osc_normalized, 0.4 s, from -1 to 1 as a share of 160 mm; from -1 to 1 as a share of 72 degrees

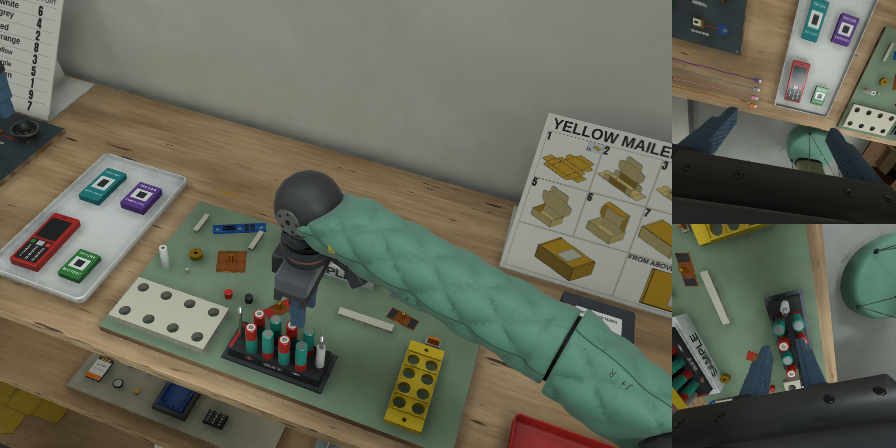R 688 -96 944, 1 0 -100, -100 3 -1, 30. L 747 477 1113, 0 0 -100, 0 -100 0, 110. Camera 122 -286 1689, 70 19 -69, 33 -94 7

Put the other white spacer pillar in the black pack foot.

[0.178, 0.532, 0.016, 0.000, 0.000, -0.001, 0.46, 0.011, -0.007, -0.005, 0.000, 0.000, -0.001, -1.00]
